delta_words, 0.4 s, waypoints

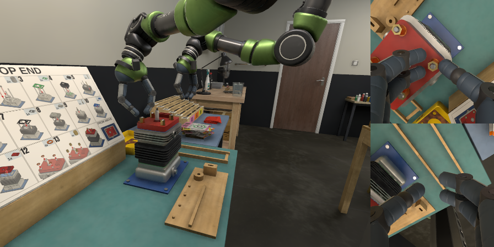R 6 105 787, 0 100 0, 74 0 67, 16, tips 0 -17 145, 12 16 147, -12 16 147. L -126 123 562, 26 95 -18, -91 18 -37, 14, tips 0 16 145, 12 -15 147, -12 -15 147. Base. Camera 354, 1 27 96, 100 -4 0

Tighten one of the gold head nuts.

R right 0 close 1t500500500i500500500m500500500 L left 1 down 14 tipaway 6 cw 20 tipleft 3 close 1t500500500i500500500m500500500 B500500500
